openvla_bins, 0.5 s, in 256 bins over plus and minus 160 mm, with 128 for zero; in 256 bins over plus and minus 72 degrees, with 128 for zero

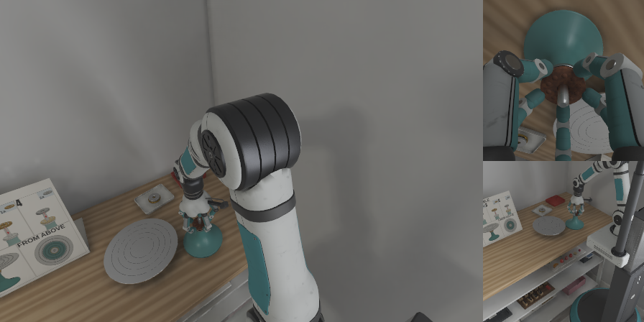R -149 216 812, 0 77 64, -92 25 -30, 48, tips 0 -33 146, 30 -10 146, 19 25 146, -19 25 146, -31 -10 146. Base. Camera 799, 0 -77 -64

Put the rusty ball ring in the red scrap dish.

127 91 100 128 129 129 54 128 128 128 128 128 128 128 128 128 128 128 128 128 128 128 128 128 128
